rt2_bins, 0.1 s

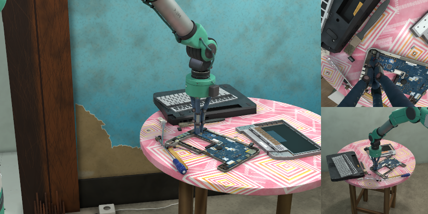R 795 434 23, 0 0 -100, 100 9 0, 2. Camera 347 -1217 821, 17 91 -39, 98 -18 1

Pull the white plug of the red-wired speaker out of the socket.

0 128 129 128 128 128 128 255
